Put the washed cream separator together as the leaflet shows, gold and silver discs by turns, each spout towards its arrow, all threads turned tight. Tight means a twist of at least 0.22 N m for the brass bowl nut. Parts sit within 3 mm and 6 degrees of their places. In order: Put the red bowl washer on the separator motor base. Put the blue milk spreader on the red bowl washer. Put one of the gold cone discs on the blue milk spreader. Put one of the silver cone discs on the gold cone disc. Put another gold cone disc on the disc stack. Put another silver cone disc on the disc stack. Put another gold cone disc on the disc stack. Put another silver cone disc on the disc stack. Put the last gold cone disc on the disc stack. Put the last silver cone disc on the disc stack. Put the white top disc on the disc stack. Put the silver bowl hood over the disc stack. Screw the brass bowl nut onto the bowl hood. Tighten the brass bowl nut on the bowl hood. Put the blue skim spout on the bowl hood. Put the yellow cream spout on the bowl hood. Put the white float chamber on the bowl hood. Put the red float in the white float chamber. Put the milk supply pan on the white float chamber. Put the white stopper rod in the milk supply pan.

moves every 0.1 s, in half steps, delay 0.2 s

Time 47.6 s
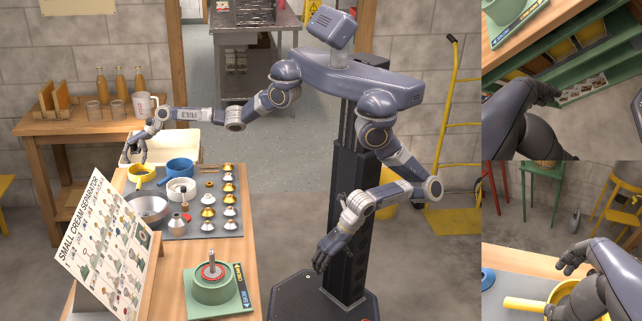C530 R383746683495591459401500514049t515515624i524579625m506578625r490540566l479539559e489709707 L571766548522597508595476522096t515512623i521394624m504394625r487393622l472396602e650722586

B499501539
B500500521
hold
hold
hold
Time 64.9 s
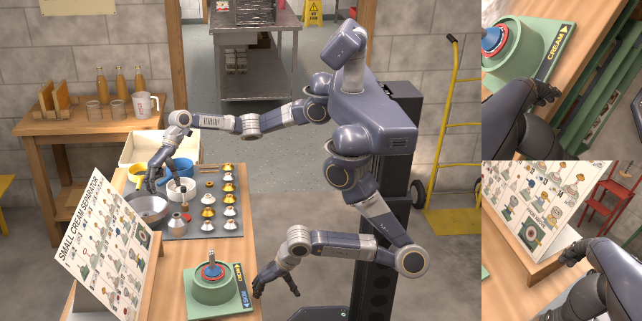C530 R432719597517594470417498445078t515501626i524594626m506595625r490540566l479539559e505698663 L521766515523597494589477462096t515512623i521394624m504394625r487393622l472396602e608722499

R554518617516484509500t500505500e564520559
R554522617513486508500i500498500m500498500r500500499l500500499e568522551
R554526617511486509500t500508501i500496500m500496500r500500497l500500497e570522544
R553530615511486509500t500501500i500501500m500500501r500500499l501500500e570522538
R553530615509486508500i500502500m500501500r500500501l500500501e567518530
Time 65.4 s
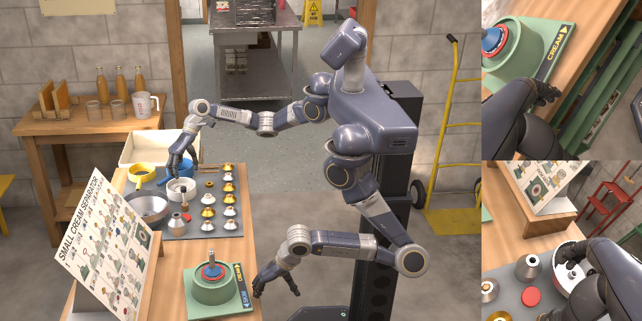C530 R445724629510598485425497434072t515503624i524589625m506590625r490540566l479539559e522704680 L521766516523597494589477462096t515512623i521394624m504394625r487393622l472396602e608722499

R551532616508486506500m500502500e565516525
R551532614508486506500e561514520
R550534612506486506500e556510517
R551538614506486506500e551506515
R550540612506486504500e544502513
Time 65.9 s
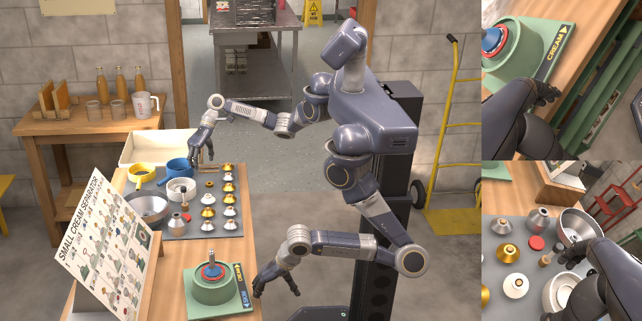C530 R459733661504600494434498425072t515503624i524590625m506590625r490540566l478539560e541710688 L521766516523597494589477462096t515512623i521394624m504394625r487393622l472396602e608722499

R550542612506486504500e535498511
R547546611503488503500e527492512
R547550609503488503500e517488513
R545556603503488501500e506484513
R542562595503488501500
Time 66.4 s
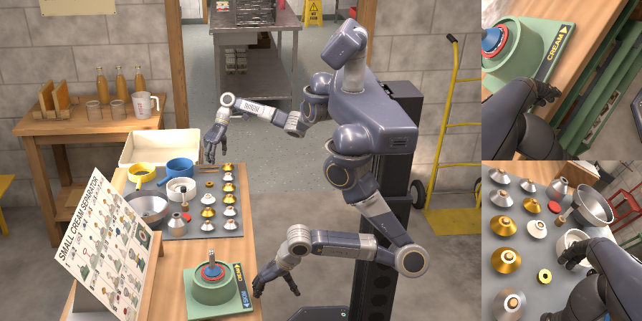C530 R472745692500600497444498417072t515503624i524590625m506590625r490540566l478539560e553710692 L521766516523597494589477462096t515512623i521394624m504394625r487393622l472396602e608722499

R533566573503490501500
R520564540
R509556516502498499500
R503548503
R501532497
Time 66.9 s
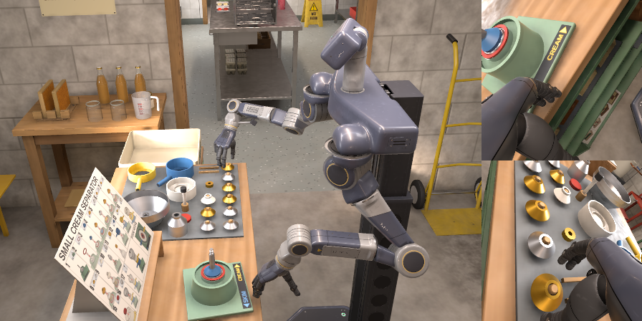C530 R480763711499600498450497413072t515503624i524590625m506590625r490540566l478539560e552707693 L521766516523597494589477462096t515512623i521394624m504394625r487393622l472396602e607722499

hold
hold
hold
hold
hold
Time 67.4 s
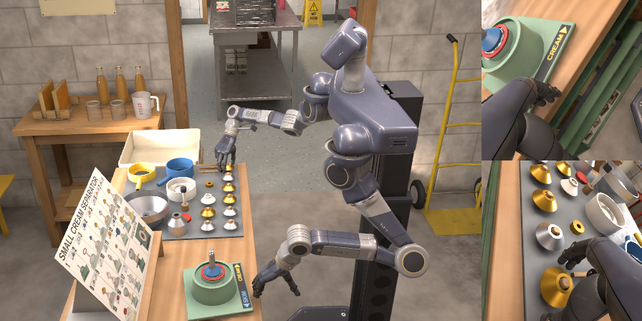C530 R480768711499600498451498413072t515503624i524590625m506590625r490540566l478539560e550708692 L521766516523597494589477462096t515512623i521394624m504394625r487393622l472396602e608722499

R501498497
hold
R501498497
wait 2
R501498497t500505500i500495500m500495500
R501496496501500502500t500512500i500488500m500489500
Rt500503500i500499500m500499500r500500499l501500499
Rt500501500i500499500m500498500r500500499l501500500
Rt500503500i500496500m500496500r500501500
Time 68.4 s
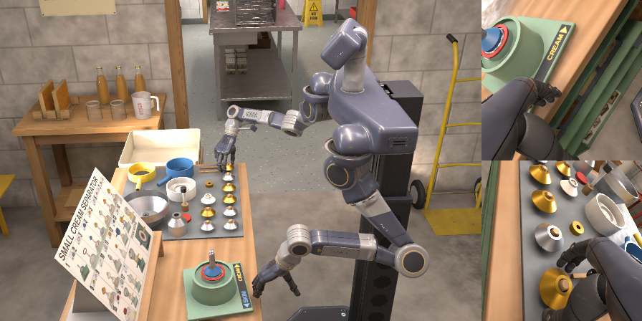C530 R480768711499600498451498413057t515511624i524582626m506583626r490540566l478539560e550709692 L521766516523597494589477462096t515512623i521394624m504394625r487393622l472396602e608722499

Rt500504500i500496500m500495500r500500501
Rt500504500i500496500m500496500
Rt500501500i500500499m500499500r500500499l500500499
Rr500500498
Ri500501500r500500498l500500498
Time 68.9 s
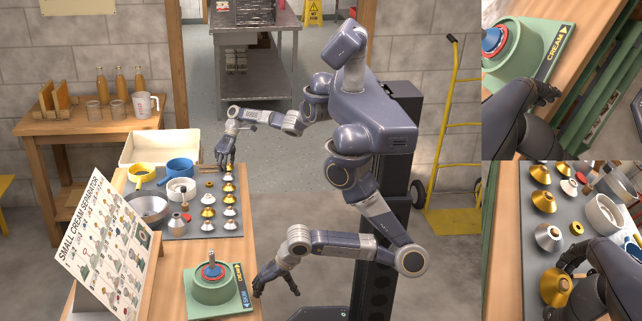C530 R480768711499600498451498413054t515512624i524581626m506581626r490540567l479539560e550709692 L521766516523597494589477462096t515512623i521394624m504394625r487393622l472396602e608722499

Rt500503500i500499501r500500498
hold
Rm500498499
hold
hold
hold
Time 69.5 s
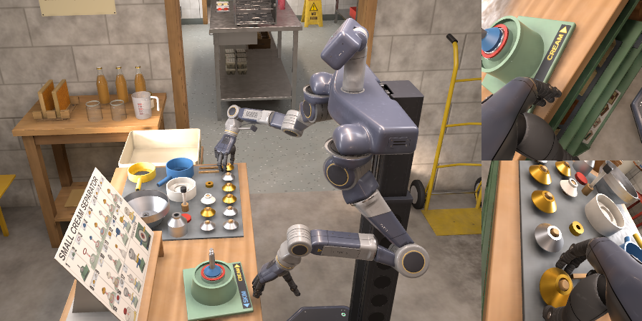C530 R480768711499600498451498413054t515512625i524581626m506581625r490540564l479539557e550709692 L521766516523597494589477462096t515512623i521394624m504394625r487393622l472396602e608722499

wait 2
R501478497
R502456493
R501438464e527502506
R499432429
R498438399
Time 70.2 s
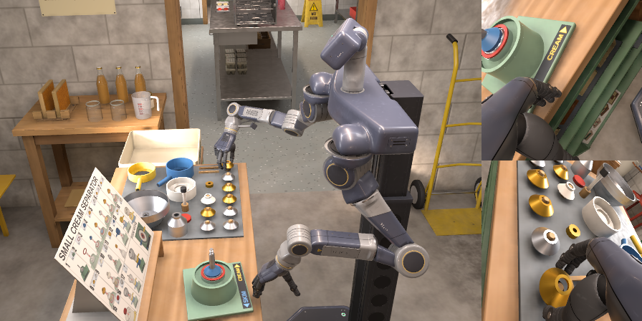C530 R480762710499600499451498413053t515512625i524581626m506580625r490540564l479539557e554709693 L521766516523597494589477462096t515512623i521394624m504394625r487393622l472396602e608722499

R497448385
R496454379e514526478
R495458377e506522481
R497464377e497522480
R497466377e489520480
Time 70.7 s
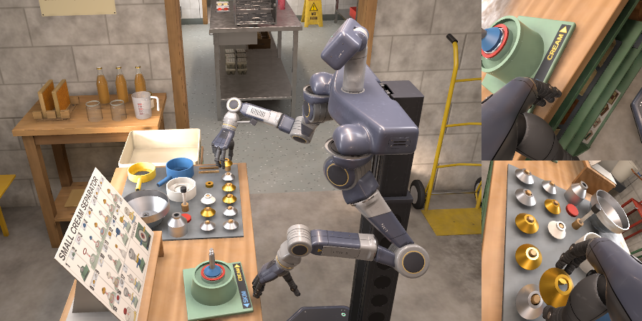C530 R478748684499600499451499413053t515512625i524581626m506580625r490540564l479539557e559715688 L521766516523597494589477462096t515512623i521394624m504394625r487393622l472396602e607722499

R497468377e481516481
R497468377e473512484
R497470377e465508484
R496472375499500498500e457504485
R498474374e448498484
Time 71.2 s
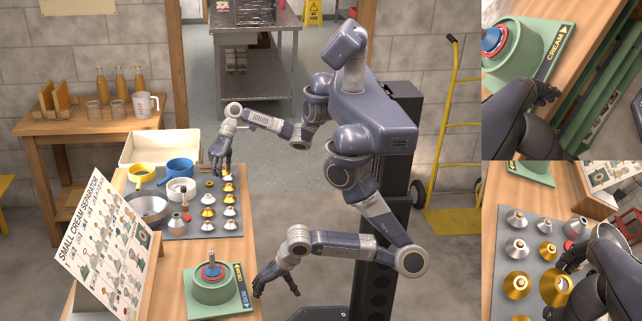C530 R477739651499600499451499413053t515512625i524581626m506580625r490540564l479539557e556720684 L521766516523597494589477462096t515512623i521394624m504394625r487393622l472396602e607722499

R497474377e442496484
R497474377e434492480
R498476374e426488474
R498478374e419482466
R496478375e416480458
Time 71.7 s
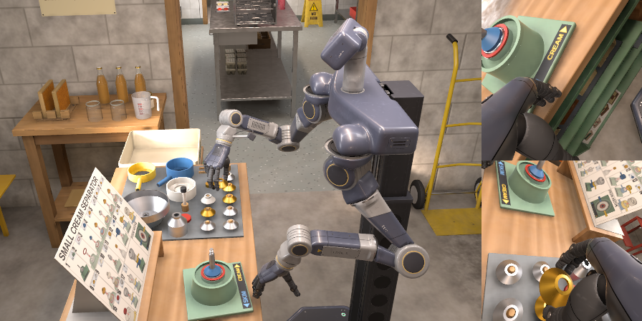C530 R476732617500600499451499413053t515512625i524581626m506580625r490540564l479539557e541719679 L521766516523597494589477462096t515512623i521394624m504394625r487393622l472396602e608722499

R496480375e415476448
R497482377e418472437
R497482377e422470429
R496482375498500501500e428468418
R496484375e437466411
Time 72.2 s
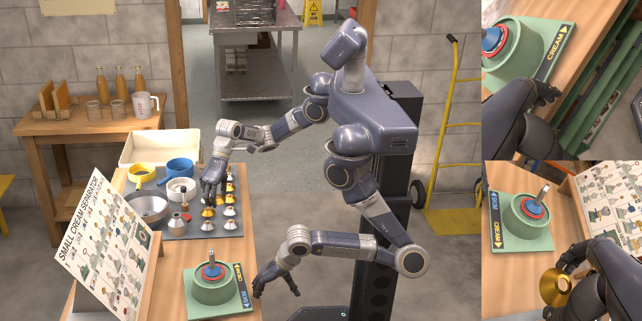C530 R474727583500600499451500413053t515512625i524581626m506580625r490540564l479539557e518712666 L521766516523597494589477462096t515512623i521394624m504394625r487393622l472396602e608722499

R494488375e447464406
R494492375e456464401
R495494377e468466399
R494504382498500501500e480470401
R494514394
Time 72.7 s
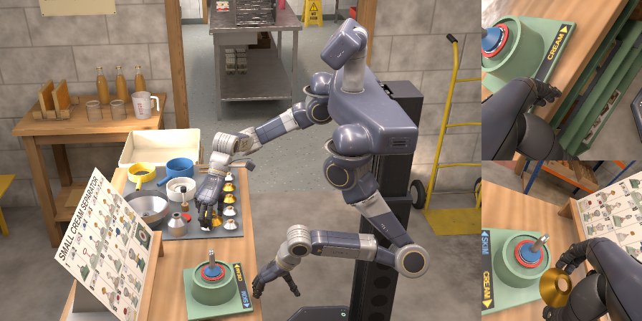C530 R473723548500600499451500413053t515512625i524581626m506580625r490540564l479539557e501703641 L521766515523597494589477462096t515512623i521394624m504394625r487393622l472396602e608722499

R497528434
R498536475
R497526499
hold
hold
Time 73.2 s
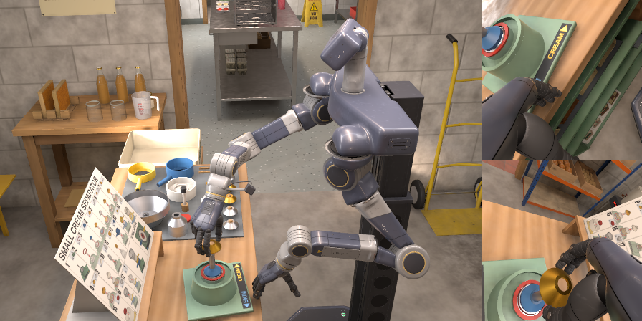C530 R472729525501600499451499413053t515512625i524581626m506580625r490540564l479539557e499699622 L521766515523597494589477462096t515512623i521394624m504394625r487393622l472396602e608722499

hold
hold
hold
R502500506
R503500508
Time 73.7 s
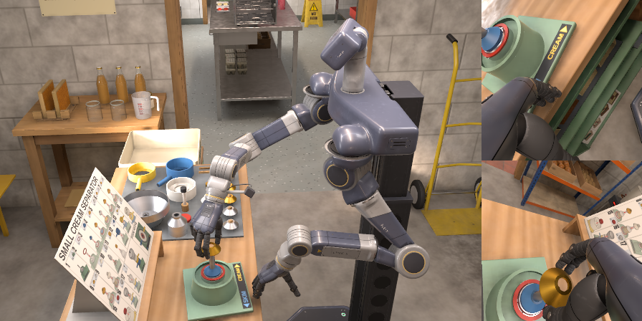C530 R472730525500600499451499413053t515512625i524581626m506580625r490540564l479539557e499699622 L521766515523597494589477462096t515512623i521394624m504394625r487393622l472396602e608722499

hold
hold
hold
R501500502499500496500
R501504502497500492500
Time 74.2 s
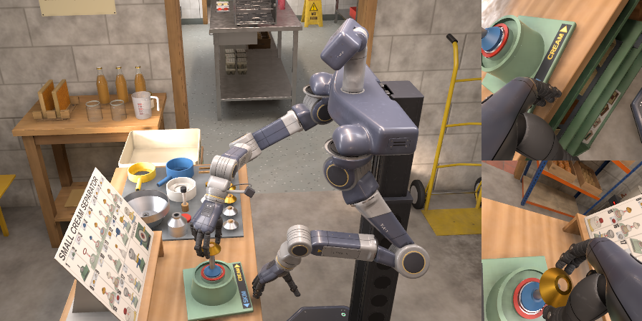C530 R472730525500600499451499413053t515512625i524581626m506580625r490540564l479539557e499700623 L521766515523597494589477462096t515512623i521394624m504394625r487393622l472396602e608722499

R501520504
R501534504
R501546502
R503554501
R503556501e513520506
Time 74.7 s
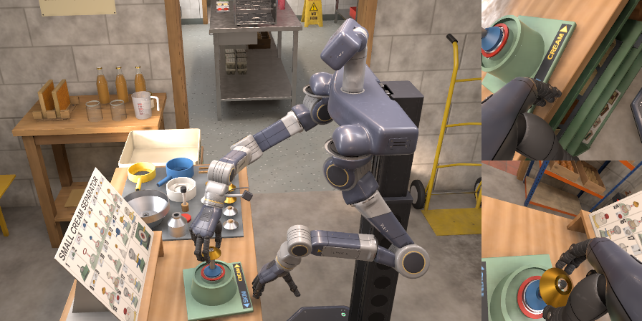C530 R472737526504600498451500413053t515512625i524581626m506580625r490540564l479539557e501703624 L521766515523597494589477462096t515512623i521394624m504394625r487393622l472396602e608722499

R503554501e510518505
R501542504e509516503
R503526503e507510502
R503510501
hold
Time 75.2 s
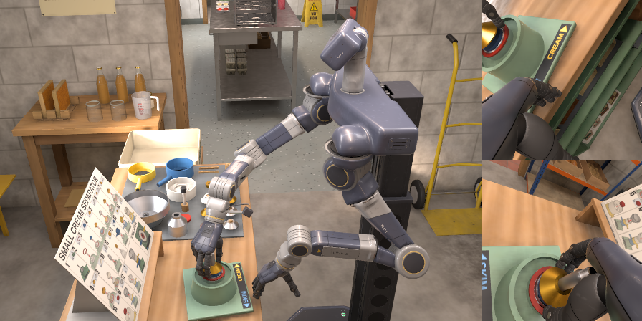C530 R472749526504600498451500413053t515512625i524581626m506580625r490540564l479539557e504708624 L521766515523597494589477462096t515512623i521394624m504394625r487393622l472396602e608722499

hold
R501498502
Rt500502500m500499500
Rt500501500
Rt500499500i500501500m500501500
Rt500498500i500503500m500502500
Rt500496500i500504500m500504500
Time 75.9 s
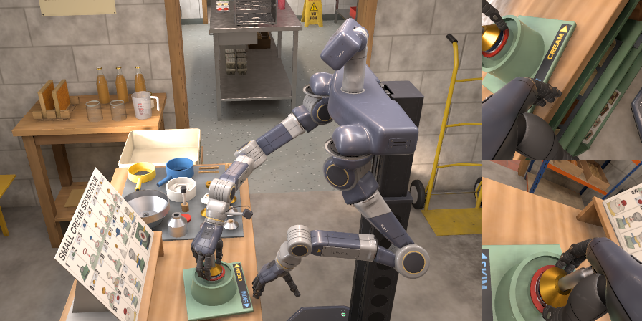C530 R472750525504600498451500413054t515512625i524581626m506581625r490540564l479539557e504708624 L521766515523597494589477462096t515512623i521394624m504394625r487393622l472396602e608722499

Rt500495500i500505500m500505500
Rt500493500i500507500m500508500r500500501l500500501
Rm500506500r500500502
Rl500500502
hold
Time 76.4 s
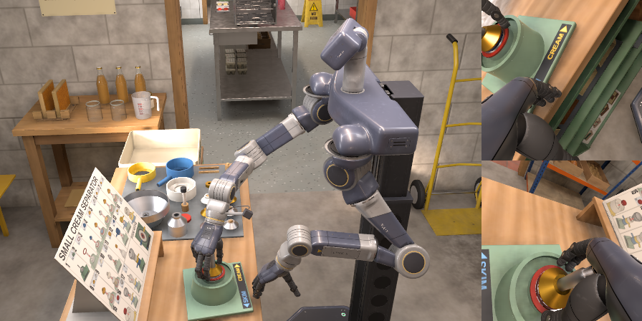C530 R472750525504600498451500413069t515505625i524589626m506588625r490540564l479539558e504708624 L521766515523597494589477462096t515512623i521394624m504394625r487393622l472396602e608722499

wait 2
R503494501
R503478501
R503456501
R501432504
R502416506
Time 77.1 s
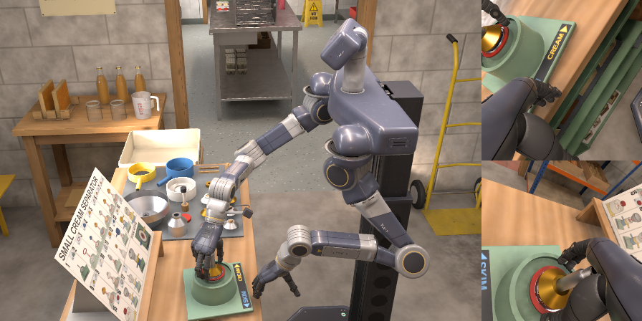C530 R472747525504600498451500413072t515503625i524590626m506590625r490540566l478539560e503706624 L521766515523597494589477462096t515512623i521394624m504394625r487393622l472396602e608722499

R504410524
R506414549e482472534
R505434585e490490565
R508460613501500502500e506510587
R508480626e522524596
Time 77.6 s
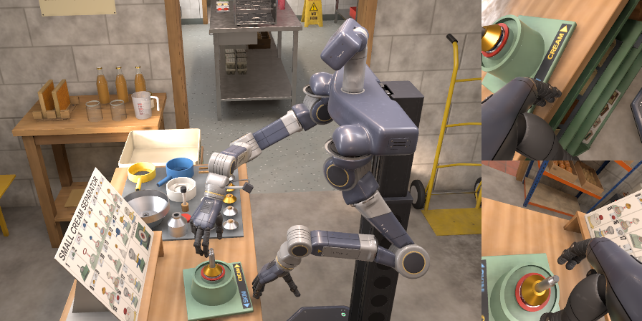C530 R472727530503600497451499413072t515503625i524590626m506590625r490540566l478539560e499700627 L521766515523597494589477462096t515512623i521394624m504394625r487393622l472396602e608722499

R509492628e532528597
R509500628e542532595
R509506628502500499500e554532592
R509510628503500501500e564532584
R511514627e572532577
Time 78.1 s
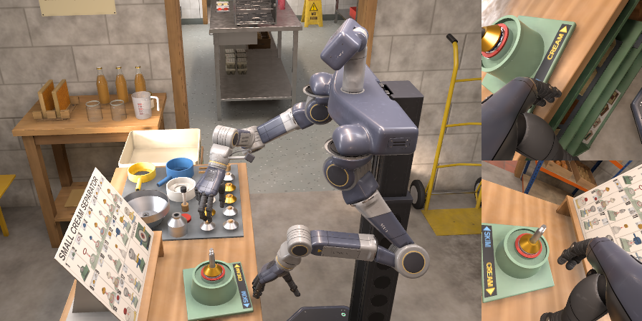C530 R474721563502600497451498413072t515503625i524590626m506590625r490540566l478539560e506707653 L521766515523597494589477462096t515512623i521394624m504394625r487393622l472396602e608722499

R511518627e580530568
R509520628e585528560
R508522626e586526549
R508524626e585524539
R508526624503500501500e582520530
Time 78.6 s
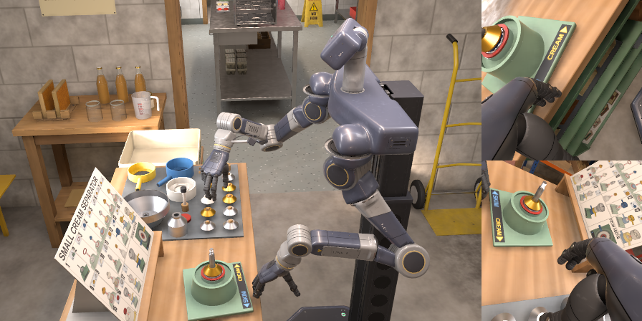C530 R476725597501600498451498413072t515503625i524590626m506590625r490540566l478539560e527715673 L521766516523597494589477462096t515512623i521394624m504394625r487393622l472396602e608721499

R508526624e575516523
R510528623e567512518
R509530621e559506514
R507534622e551502513
R506536620e542498511
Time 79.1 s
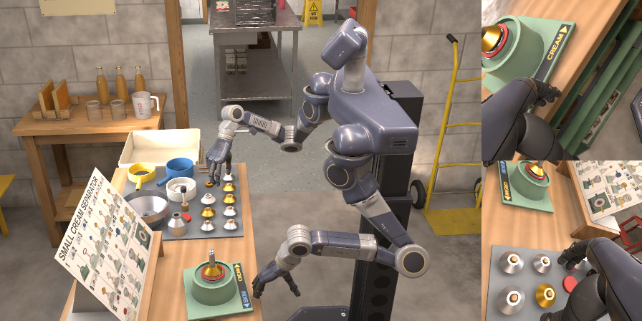C530 R478733634500600498451498413072t515503625i524590626m506590625r490540566l478539560e552721681 L521766516523597494589477462096t515512623i521394624m504394625r487393622l472396602e608722499

R508538620e534496512
R508540620e526492515
R509546615e520488515
R508552611e511486515
R507558603501500502500e504488513
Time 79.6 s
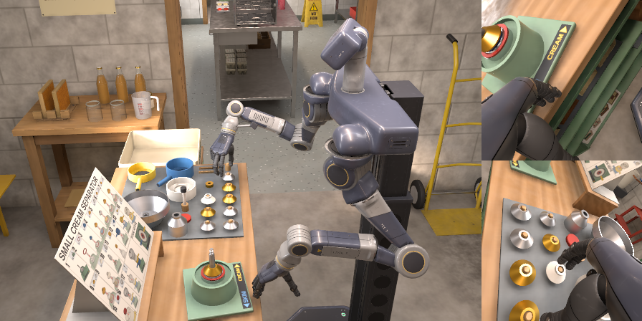C530 R479743664500600498451498413072t515503625i524590626m506590625r490540566l478539560e559720684 L521766516523597494589477462096t515512623i521394624m504394625r487393622l472396602e607722499

R507564590e499490511
R505564559
R503560527
R502552506
R502540499
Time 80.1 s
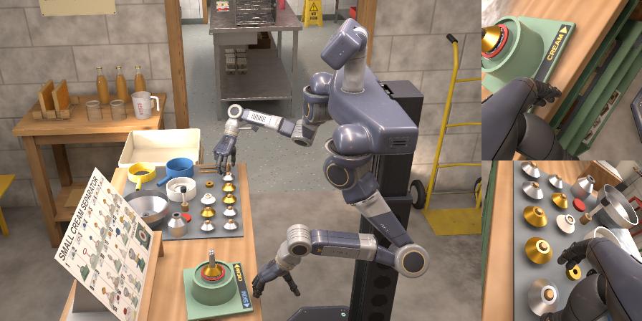C530 R481759689500600497451498413072t515503625i524590626m506590625r490540566l478539560e560717687 L521766516523597494589477462096t515512623i521394624m504394625r487393622l472396602e607722499

R501522497
hold
hold
hold
hold
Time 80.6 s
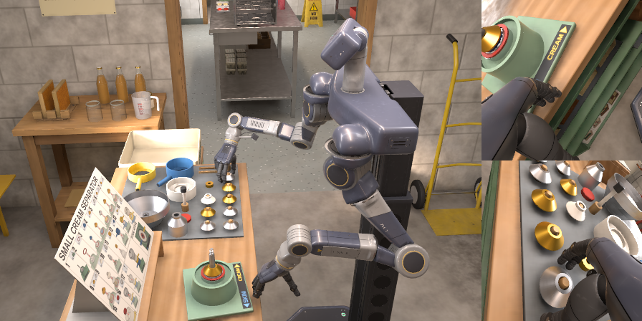C530 R481768690500600498451498413072t515503625i524590626m506590625r490540566l478539560e559719685 L521766516523597494589477462096t515512623i521394624m504394625r487393622l472396602e607722499

hold
R503498495
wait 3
R502496499t500507499i500494499m500492500
R501496497t500511499i500490499m500489500
Rt500506500i500495500m500498500
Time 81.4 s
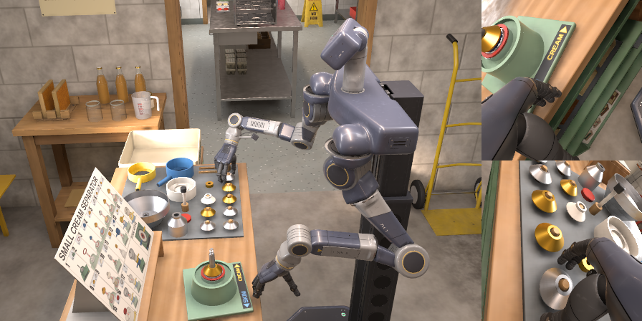C530 R481768690500600498451498413072t515503625i524590626m506590625r490540566l478539560e560720684 L521766516523597494589477462096t515512623i521394624m504394625r487393622l472396602e607722499

Rt500503500m500499500l500500499
Rt500502500i500497500m500497500l501500500
Rt500501500i500498500m500498500
Rt500501500m500499500r500500499l500500499
Rt500502500i500499500m500499500r500500498
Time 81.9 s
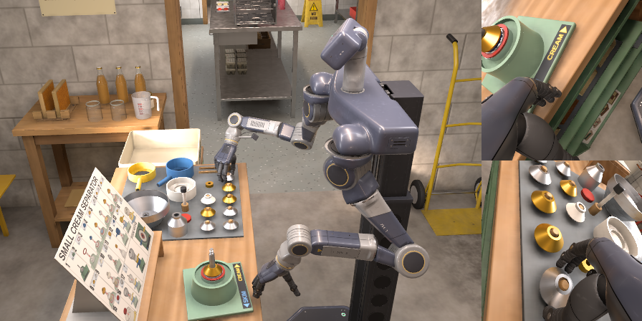C530 R481768690500600498451498413055t515512624i524582626m506582625r490540566l479539559e560720684 L521766516523597494589477462096t515512623i521394624m504394625r487393622l472396602e607722499

hold
Rl500500499
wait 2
R504478499
R503456495
R500438468
R498432437e510502499
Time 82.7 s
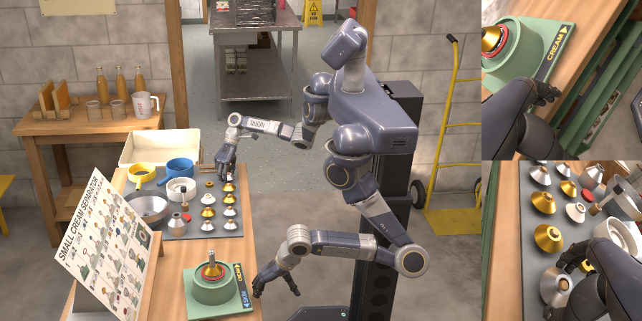C530 R481765689499600498451498413054t515512624i524581625m506581625r490540564l478539558e560719685 L521766516523597494589477462096t515512623i521394624m504394625r487393622l472396602e607722499

R499436410502500499500e508508493
R497444391e499514485
R495454384e492516482
R495458384e484512482
R495462384e478510484
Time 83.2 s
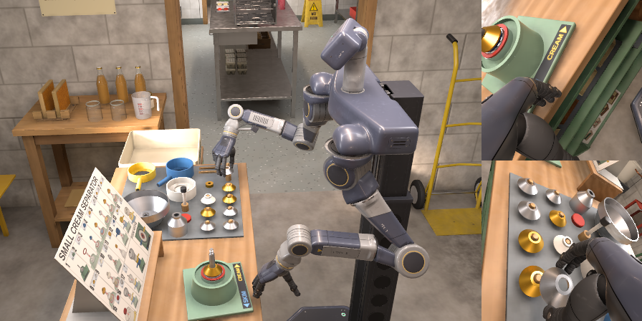C530 R480749668500600500451500413054t515512624i524581625m506581625r490540564l478539558e561722682 L521766516523597494589477462096t515512623i521394624m504394625r487393622l472396602e607722499

R496464381
R496466381
R496468381500500500500
R496468379e442492492
R496470381
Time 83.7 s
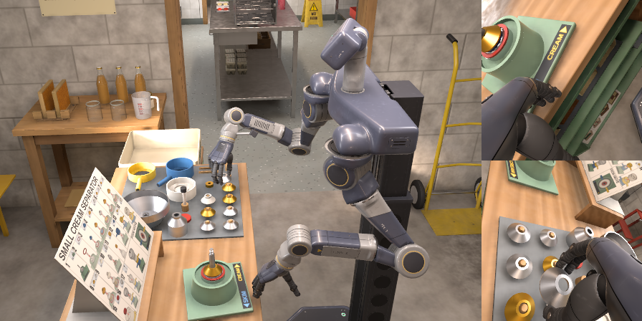C530 R478740639500600500451500413054t515512624i524581625m506581625r490540564l478539558e554724679 L521766516523597494589477462096t515512623i521394624m504394625r487393622l472396602e607722499

R496472381500500500500
R496472381
R496474379
R496476379e415472461
R496476379
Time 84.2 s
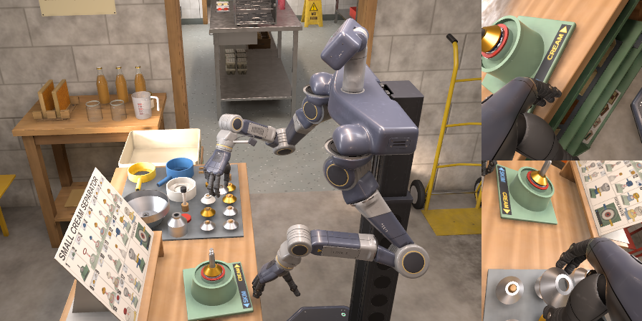C530 R476731603501600501451501413054t515512624i524581625m506581625r490540564l478539558e531719672 L521766516523597494589477462096t515512623i521394624m504394625r487393622l472396602e608722499

R496478381
R496480379
R496482379
R496484379e439460417
R494486380e447458412
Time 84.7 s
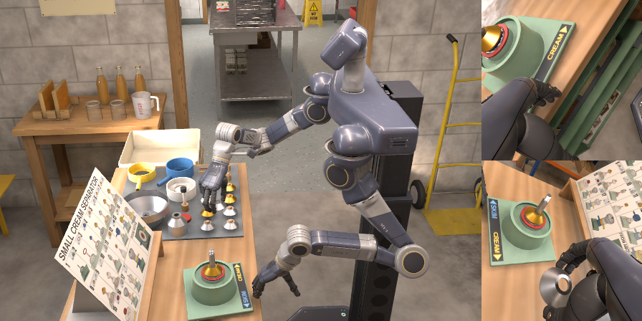C530 R475726574501600501451501413054t515512624i524581625m506581625r490540564l478539558e513712659 L521766516523597494589477462096t515512623i521394624m504394625r487393622l472396602e608722499

R494488380e458460406
R494494382e471464402
R494504388498500501500e484470406
R494516401i500498500e494478418
R496528438
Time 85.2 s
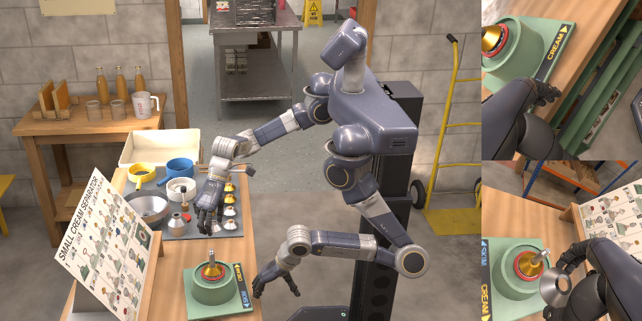C530 R473723540501600501451501413054t515512624i524581625m506581625r490540564l478539558e499701633 L521766515523597494589477462096t515512623i521394624m504394625r487393622l472396602e608722499

R497536478t500503500
R498526501i500499500
hold
hold
hold
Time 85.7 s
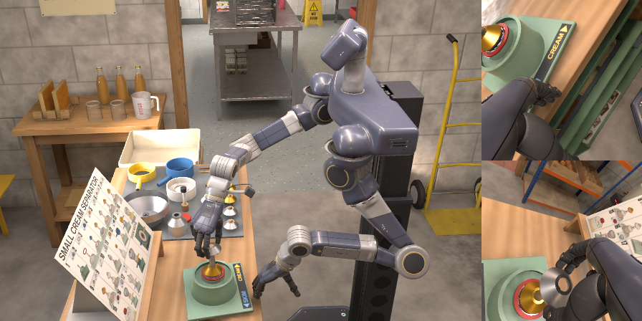C530 R472730525501600500451501413053t515513624i524581625m506581625r490540564l478539558e500700621 L521766515523597494589477462096t515512623i521394624m504394625r487393622l472396602e608722499

hold
hold
R502500506
hold
R501500504
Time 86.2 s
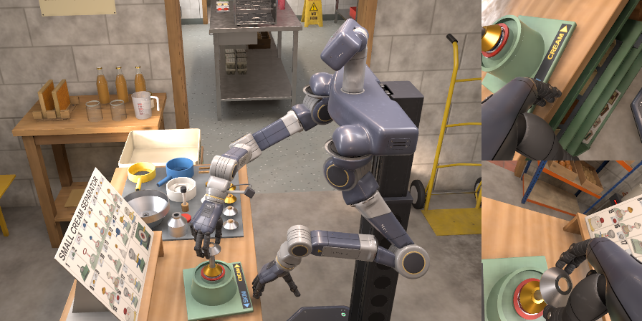C530 R472730525501600500451501413053t515513624i524581626m506581625r490540564l478539558e500700622 L521766515523597494589477462096t515512623i521394624m504394625r487393622l472396602e608722499

hold
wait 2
R501500504
R501504504
R501518504
R503532503
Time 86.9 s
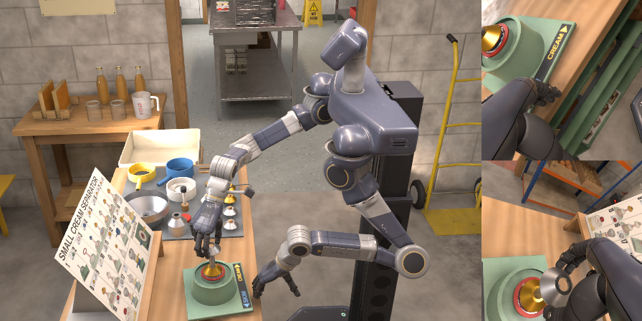C530 R472730525501600500451501413053t515513624i524581626m506581625r490540564l478539558e500700622 L521766515523597494589477462096t515512623i521394624m504394625r487393622l472396602e608722499

R503544503
R503552501
R501554502
R503550501
R503538501
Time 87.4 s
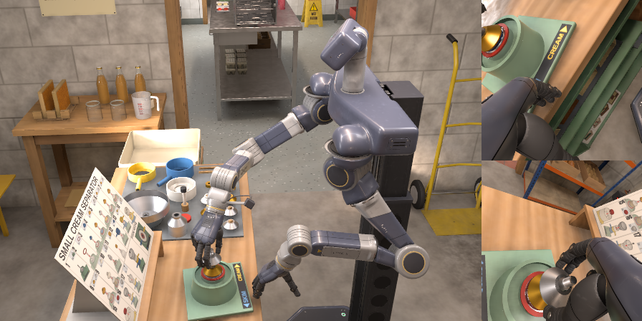C530 R472741526501600500451501413053t515513624i524581626m506581625r490540564l478539558e502705623 L521766515523597494589477462096t515512623i521394624m504394625r487393622l472396602e608722499

R501524502e503504503
R503512503
hold
hold
hold
